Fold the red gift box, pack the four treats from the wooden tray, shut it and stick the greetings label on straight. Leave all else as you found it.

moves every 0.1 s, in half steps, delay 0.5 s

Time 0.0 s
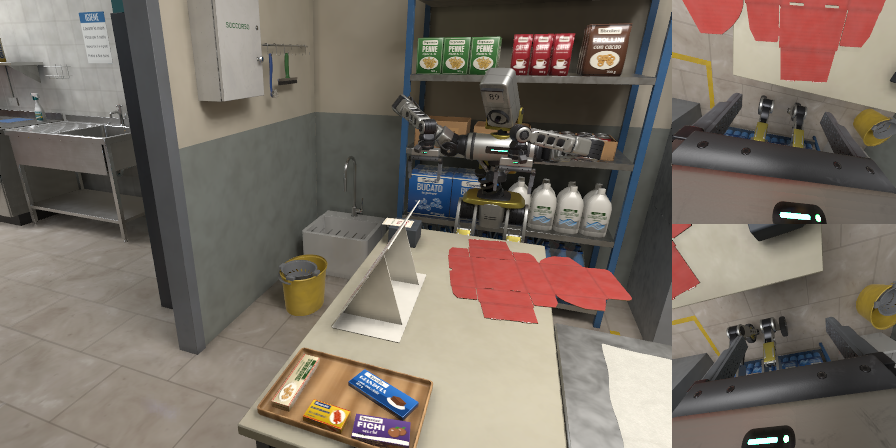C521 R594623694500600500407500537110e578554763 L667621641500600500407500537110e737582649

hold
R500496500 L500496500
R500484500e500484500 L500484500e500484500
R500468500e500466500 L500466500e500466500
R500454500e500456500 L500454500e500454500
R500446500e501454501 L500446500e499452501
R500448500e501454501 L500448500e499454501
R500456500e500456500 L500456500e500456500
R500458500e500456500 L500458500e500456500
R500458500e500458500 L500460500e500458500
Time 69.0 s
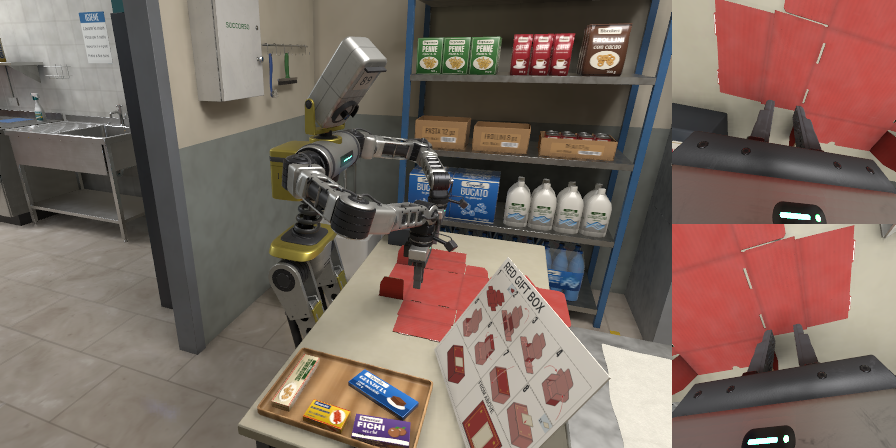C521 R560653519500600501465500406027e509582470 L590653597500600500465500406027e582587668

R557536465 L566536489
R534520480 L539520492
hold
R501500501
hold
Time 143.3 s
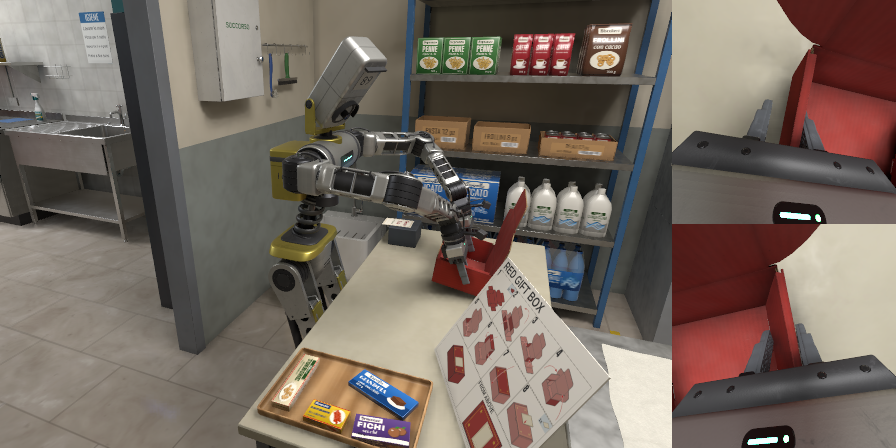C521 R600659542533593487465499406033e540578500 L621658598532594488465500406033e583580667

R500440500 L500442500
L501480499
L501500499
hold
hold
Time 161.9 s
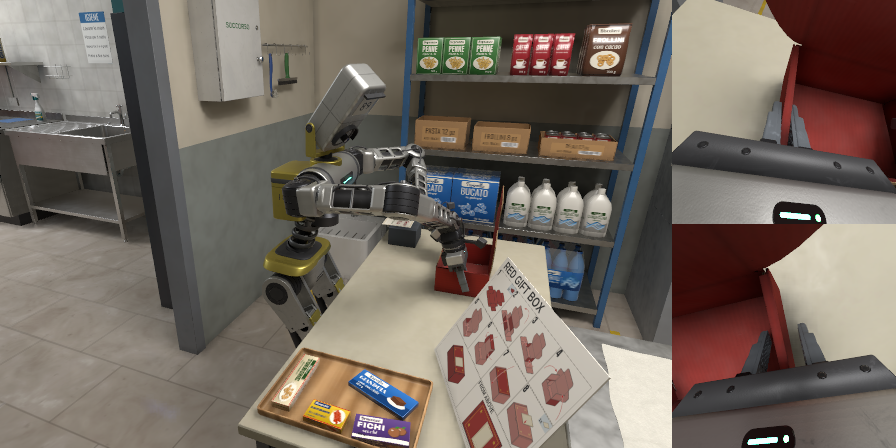C521 R601666542533594488465500406038e540583500 L616662600574560472465499406009e577595679

R430502399505510509506
R428504400505510509500e417504429 L500500500
R428504400505510509503e411502438 L500496500501500501500
R428504400505510509500 L501474501504500507500
R428504400504510510503 L503448500508500515500
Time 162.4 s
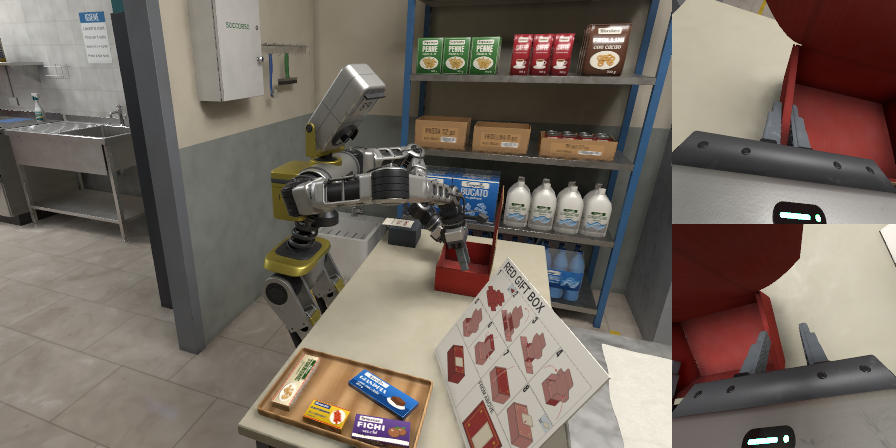C521 R593645531529595488462501408041e526571486 L616662600574561472465499406029e577595679

R428504400504510510500 L501436499509500519500e496442504
R428504400504510510503 L503440497506500519500e496442498
R430504399505510509500 L501464499505500512500e497468497
R430502399505510509503 L500488500
R430502402502510509500 L500500500
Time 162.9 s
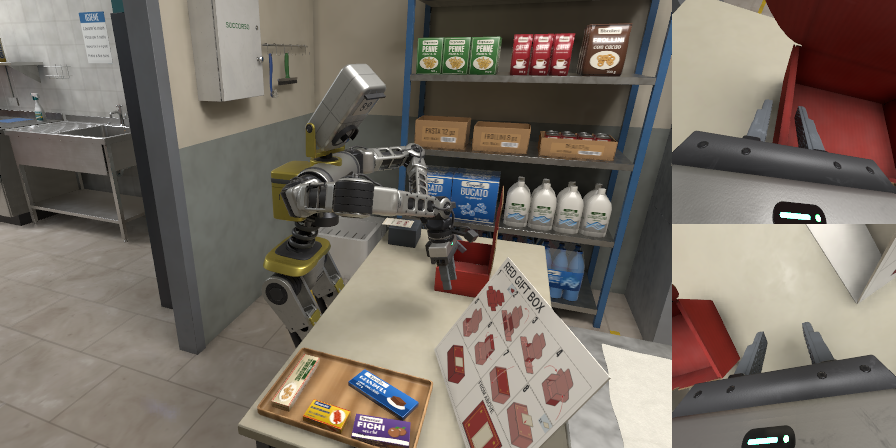C521 R574646504521597491453502412053e502574469 L616658600572564473465500406033e577591680

R430502402502510509504
R430504399505510509500
R430502399505510509503
R430502402504510510500
R430504402502510509503
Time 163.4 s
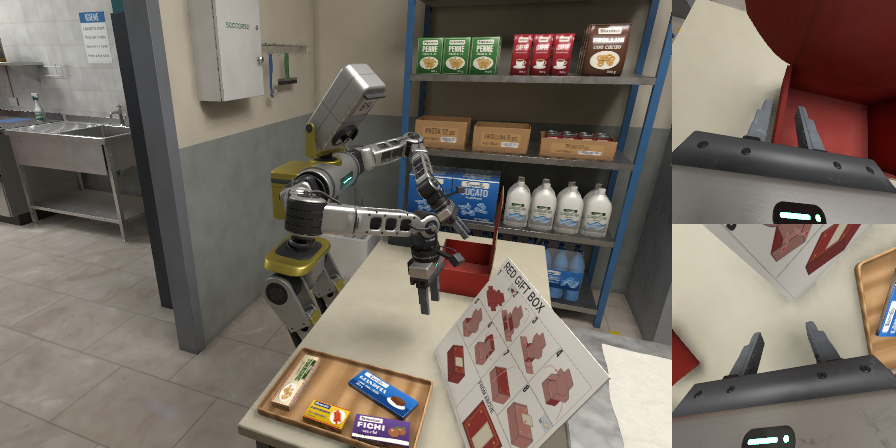C521 R555647477513599494446502416059e477581463 L616648599565572476465500406033e576584680

R431512403502510509500
R438522413504508507500
R460540444503506506500
R484554474
R499540493
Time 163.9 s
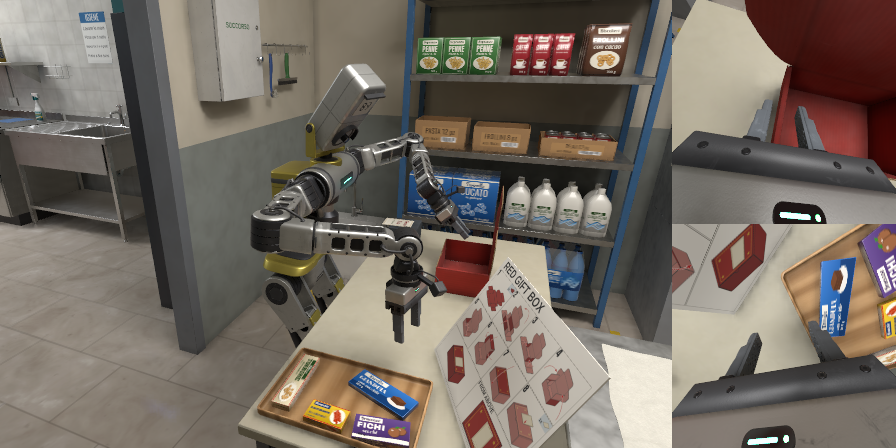C521 R539647452506600497439501421066e464587463 L616648599565572476465500406033e576584680

hold
hold
R500500500
L501504499500500503500
L507528496505500514500
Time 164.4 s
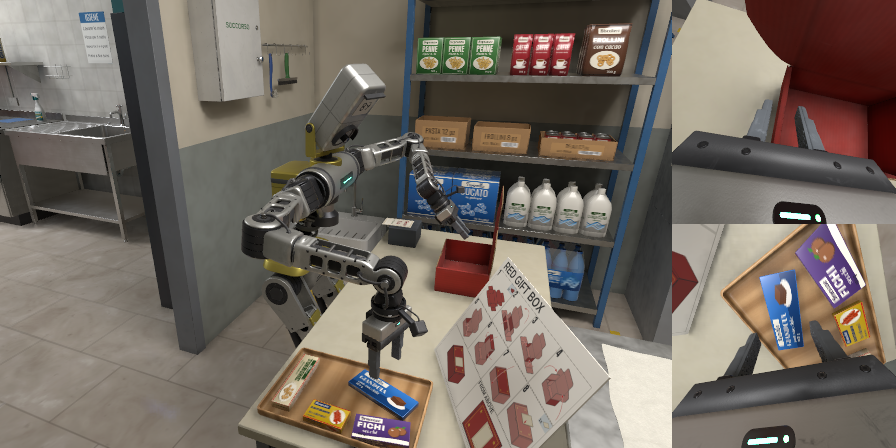C521 R526655434500600500434500425069e460590463 L616648599565572476465500406033e576584680

L514554495510500529497
R500500500 L517568492514500536500
L516566494515500538500
L513562494514500536500e524504449
L512554495511500530500e519506456
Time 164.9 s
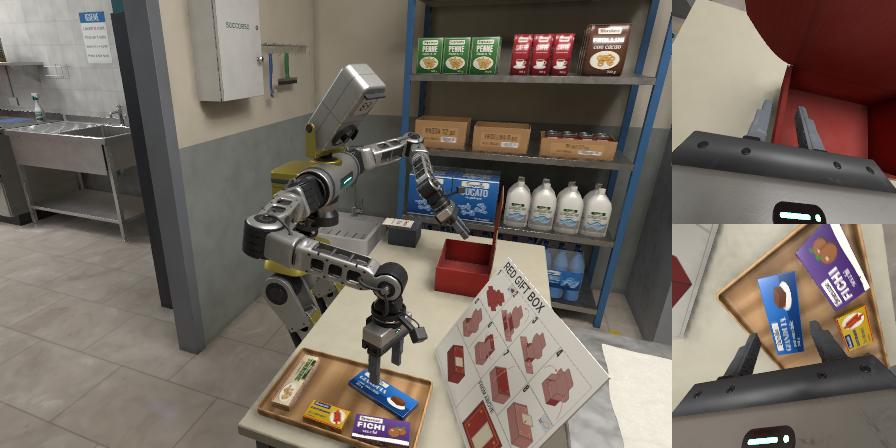C521 R526657434500600500434500425069e461590463 L616649599564573476465500406033e576584680

L506538497506500519500e513508467
L501520499
L500508500
hold
hold
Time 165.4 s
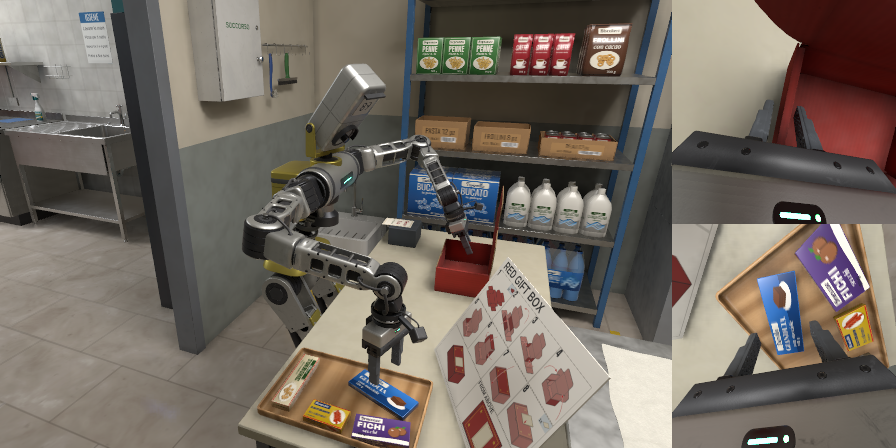C521 R526657434500600500434500425069e461590463 L621666597537592486465500406030e583585667

L500500500500500500470
hold
hold
hold
hold
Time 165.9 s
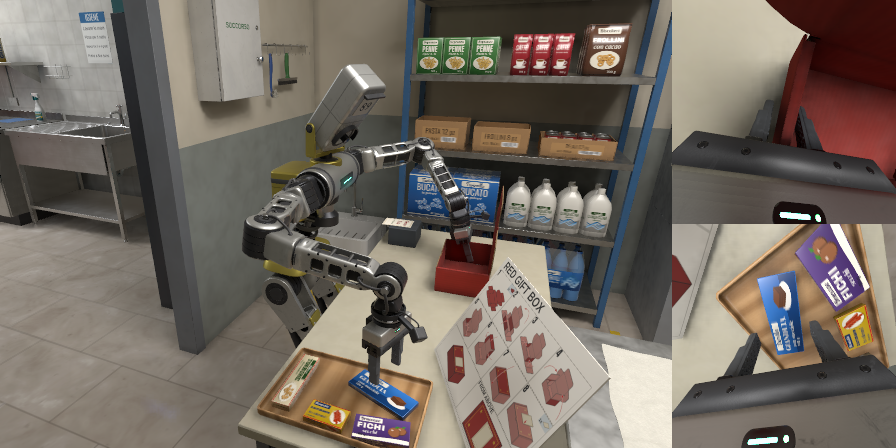C521 R526657434500600500434500425069e461591463 L621670597532594488465499406030e584586665

hold
L500500500500500500506
L500502500
L500506500
L500510500
L500512500
L500516500
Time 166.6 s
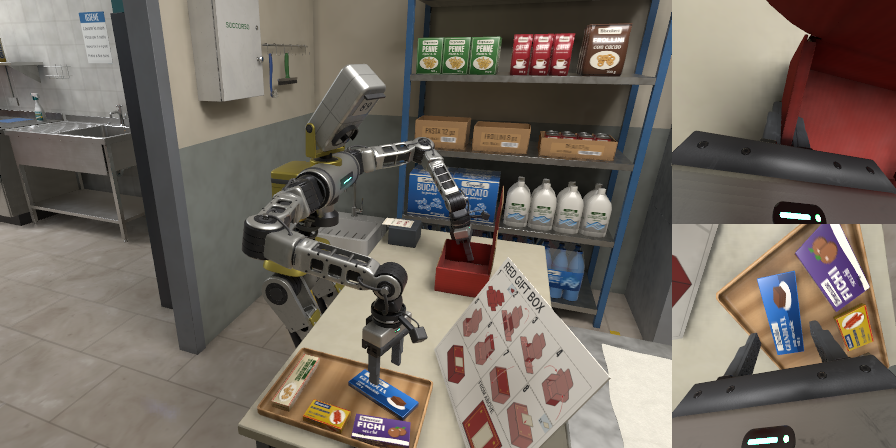C521 R526657434500600500434500425069e461591463 L621670597532594488465500406009e584586665

L500520500
L497522500
L499522501
L499522501
L499524501
L499528501
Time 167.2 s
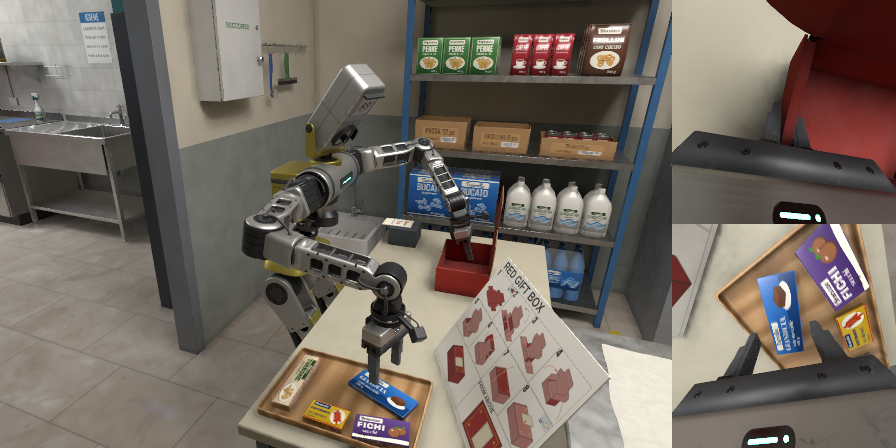C521 R526657434500600500434500425069e461591463 L621670597532594488465500406009e584586665

L499530501
L499532501
hold
hold
L499528501500500500524
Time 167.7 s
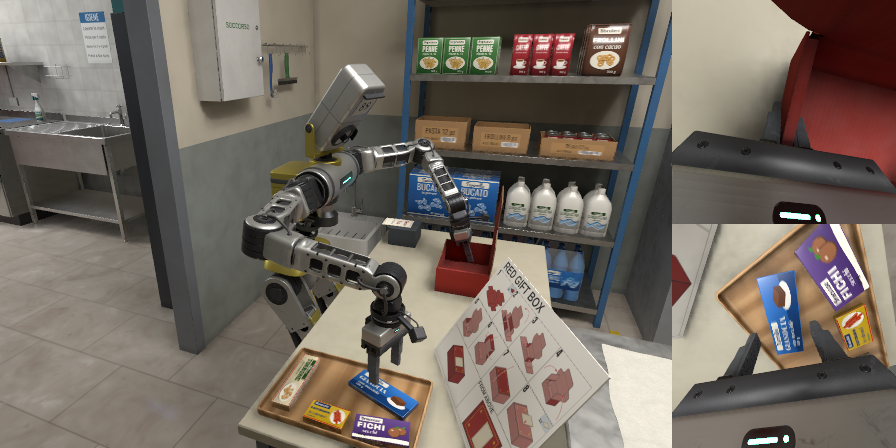C521 R526657434500600500434500425069e461591463 L621672597532594488465500406009e584587664

L500526503501500499526
L504522507509500492500
L509518513518500481500
L513514515522500477500
L513514515522502477500
L509518510514500482500e505518487
L505524506505500490503e503528494
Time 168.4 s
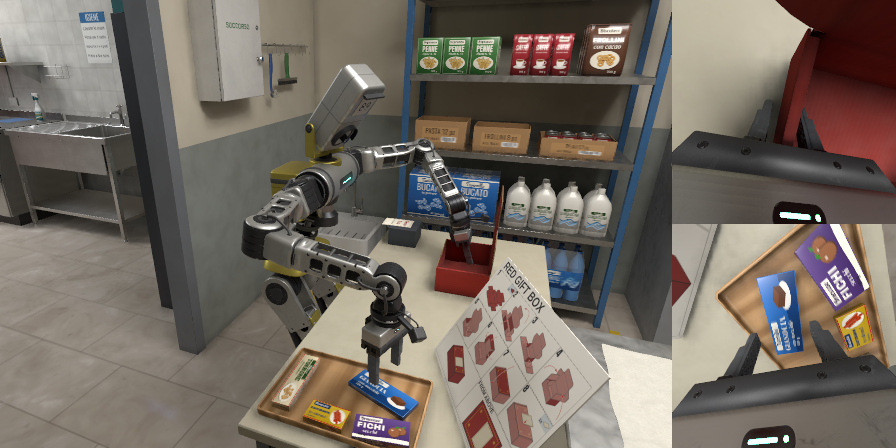C521 R526657434500600500434500425069e461591463 L621672597532594489465501406035e585587663

L501530504e501524499
L503532506503498494500e503520492
hold
hold
hold
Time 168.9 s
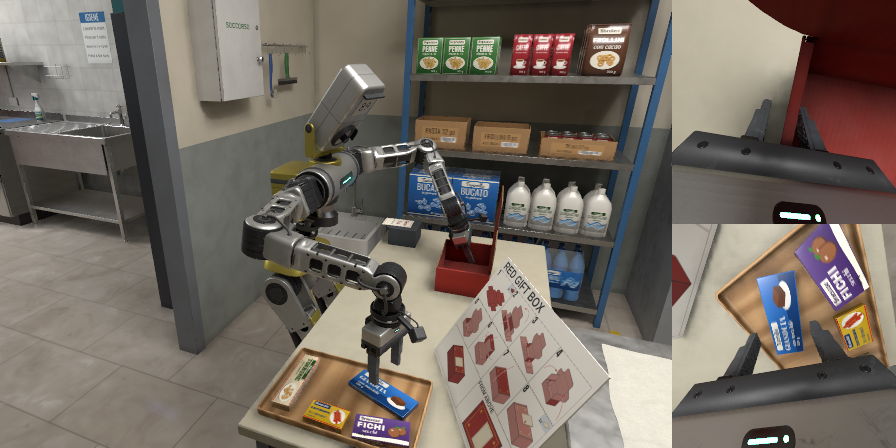C521 R526657434500600500434500425069e461591463 L624671599544590502465519408036e586587660

hold
R503510500500500500504 L503510503
R503524500 L501494501500498497500
R497548503500506500496 L497488497491498502500
R493564504500510500500 L493486493482498510500
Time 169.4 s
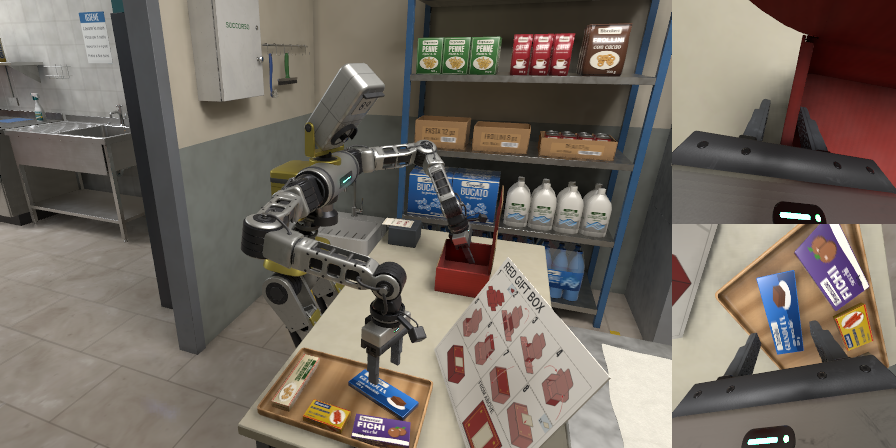C521 R526657434501600500434500425069e461590463 L624671600544590503465520408038e586588660

R494560503500508500500 L489488488478498517500
R499544501 L489484488478498517500
R501526501 L492464494485500511500
R501512501500500500460 L496442498
R500504500500500500460 L497434500e491466514
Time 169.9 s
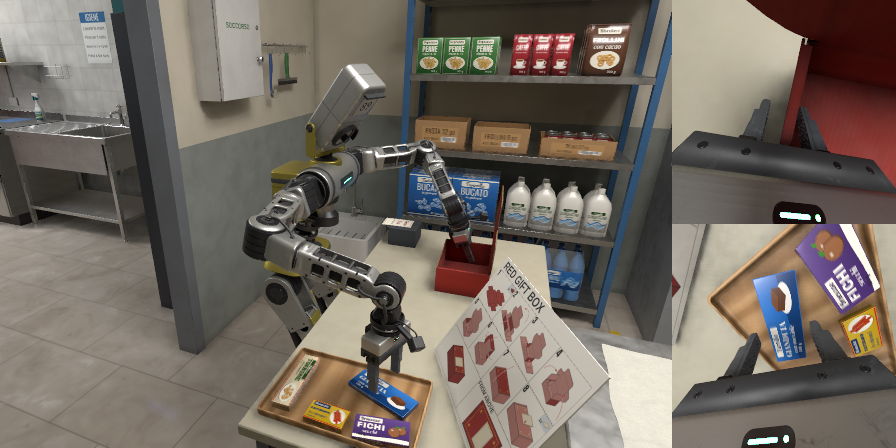C521 R525666435500600500431500427069e462591463 L623669599540592498466513407038e585588663

R499502499500500500490 L499434501e491468511
R499502499500500500490 L497434503e491470508
R500502500500500500490 L497438500
L497462500
hold
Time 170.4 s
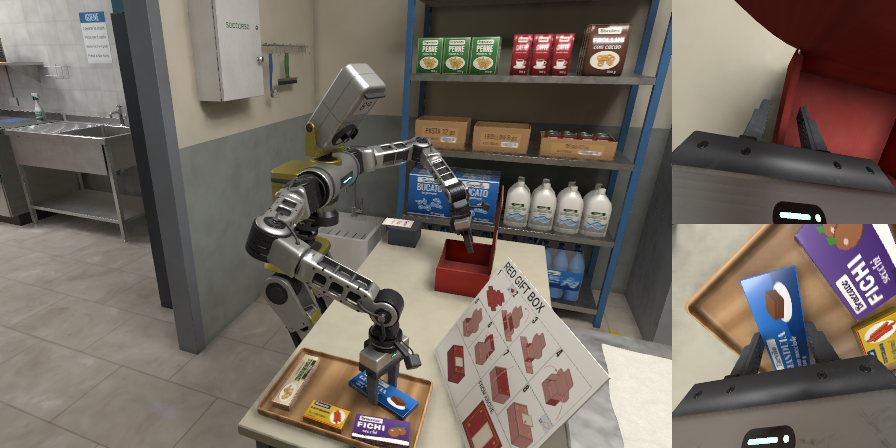C521 R525672435500600500430500428057e463592462 L621660597532594488465499406038e582586669

hold
hold
hold
hold
R500472500 L502486511504514504500
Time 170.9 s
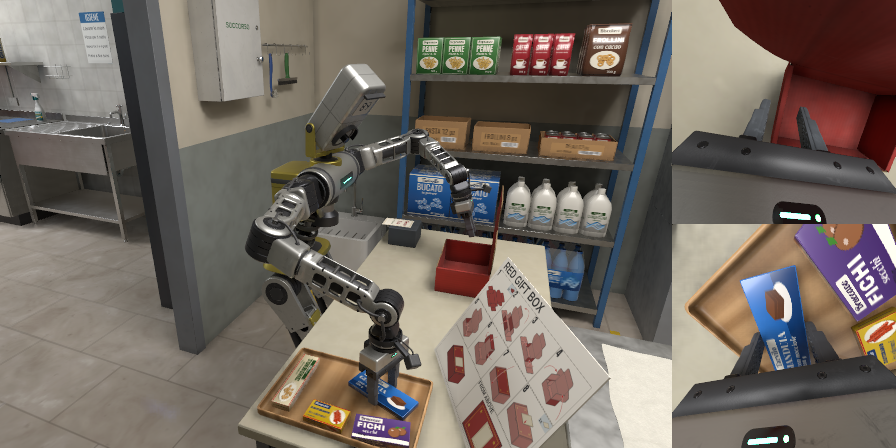C521 R525672435500600500430500428057e463592463 L620646598532594488465500406038e580578671

R503440506 L506470524507528507500
R518416529500506500500 L507462531510534508500
R534414555500514500500 L504464531510536508500
R553432582500520500500 L504464529510536508500
R564454601500526500500 L506464530510534508500
R568470611500528500500 L506464530510534508500
R568480614501528499500e561472496 L506464530510534508500
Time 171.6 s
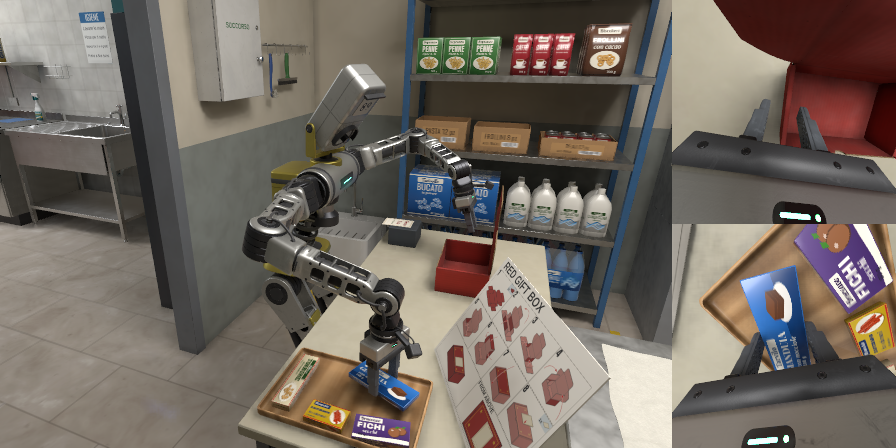C521 R526662437500600500429500430057e461592463 L621641602526596487451502413038e578577674

R568488614503528500500e574472498 L506464530510534508500
R571492614501528499500e586474503 L506466530510534508500
R571498617501528499500 L506466530511536509500
R569498615500528500500 L506464530511536509500
R569498615500528500500 L504464529510534508500
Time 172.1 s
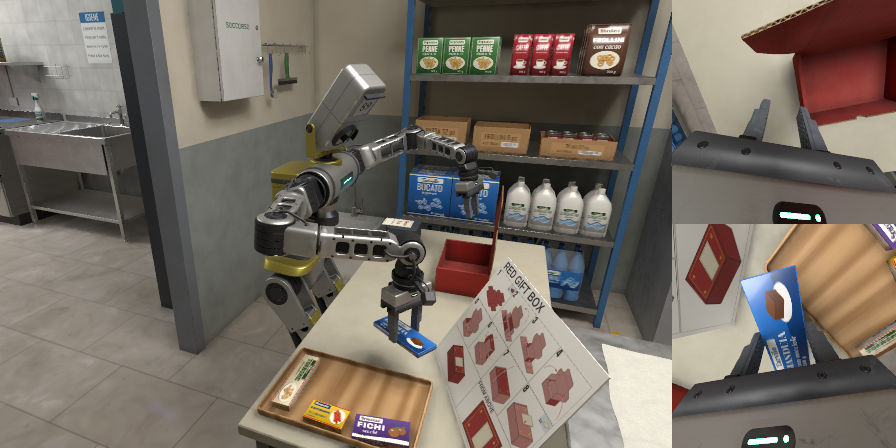C521 R541650461500600499416500445057e467589462 L622632609516598488427504431038e576576677

R569498615501528499500e604480535 L506464530510534508500e496484496
R567498615501528499500e604480546 L504464531510534508500e499484493
R568496614501530499500e603484555 L504468529511532506500e499484490
R569498615501530499500e603492566 L503480516506520503500
R569498615501528499500e597496574 L501494504501508501500
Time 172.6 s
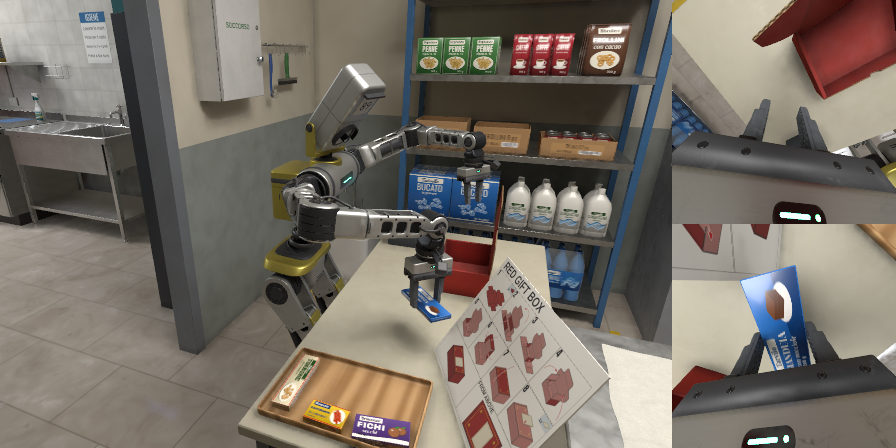C521 R559649492500600499405499468057e490582464 L623622617506600493409502459038e576573677

R568498614500528497500e592500584
R568498614500528497500e583498592 L500500500
R571498614500528497500
R569498612500528500500
R567498610500526500500
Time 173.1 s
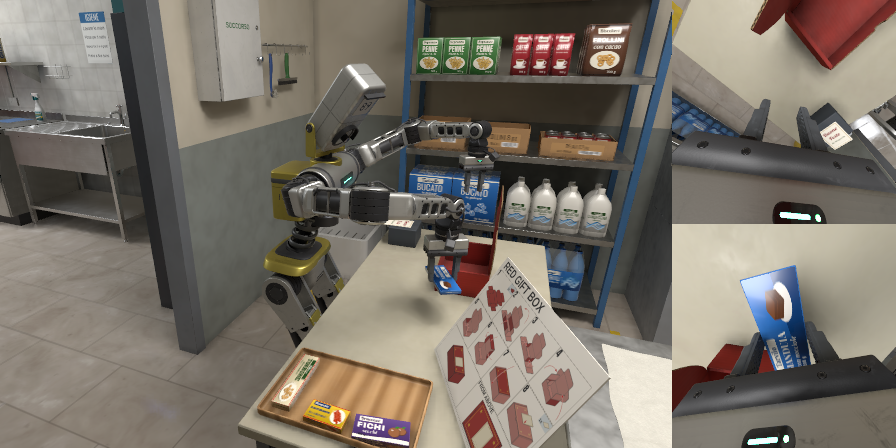C521 R577648523500600500400500495057e519578478 L624615623500600499402500483038e575570676

R563496605500526497500
R554498589500522497500
R543498566500516497500e521508589
R525498534e509504549
R510496508501504499500e502502511
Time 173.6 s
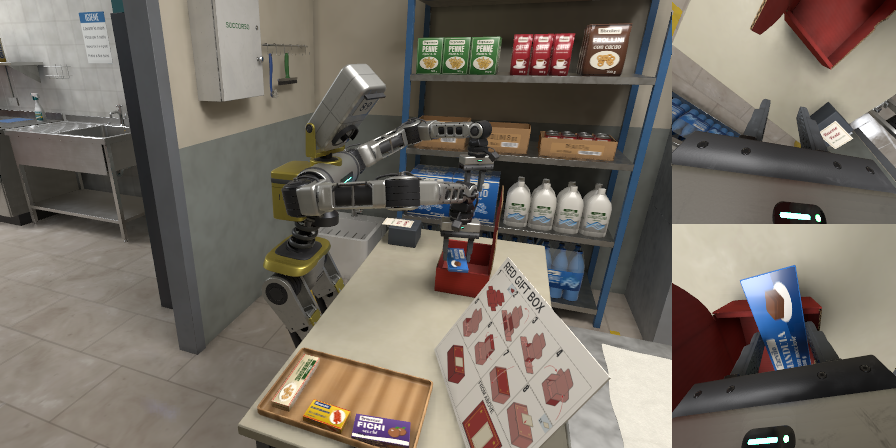C521 R595648554499600500402499520057e541579504 L624615623500600499401499483038e575570676

R502500496500502500500 L500500500
R500500497
hold
R501504499
R501538499
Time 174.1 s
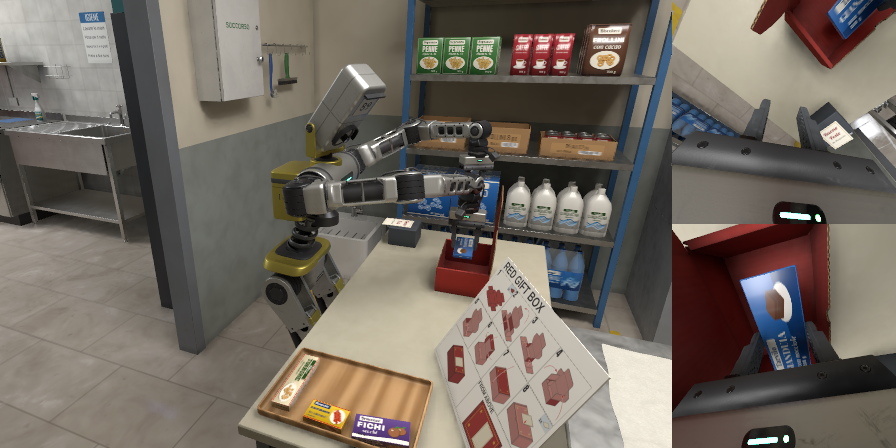C521 R605648572500600500406500534057e548583528 L624615623500600499401499483038e575570676

R500574500
R500592500
R501588499
R500572500e499534511
R499554499
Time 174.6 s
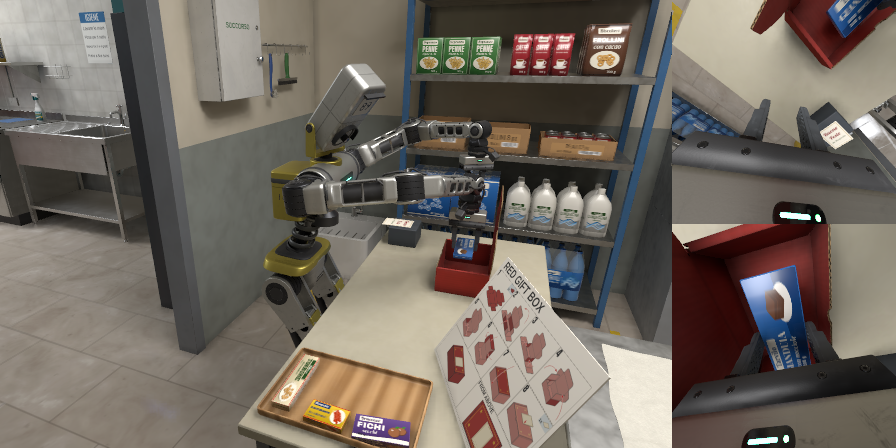C521 R605651571500600500406500535057e549585528 L624615623500600499401499483038e575570676

R500530500
R500514500500500500512
hold
R500502500
hold
